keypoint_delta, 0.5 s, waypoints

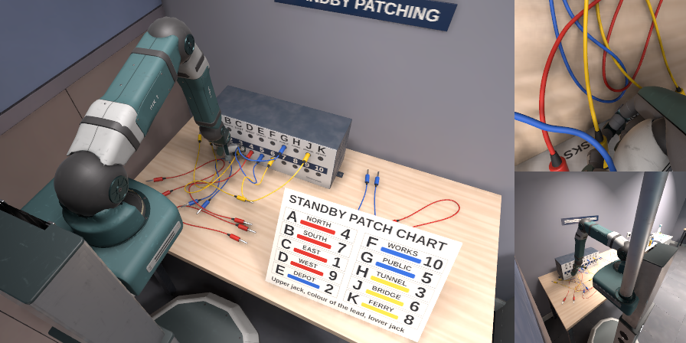R -100 911 879, 72 60 35, -70 65 31, 1, tips 20 34 105, 18 58 108, 7 44 65. Base. Camera 963, -3 76 65, 100 5 0

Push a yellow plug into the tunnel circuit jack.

R491492495511489498489509508t497490502i498512499m500500509 B500500500
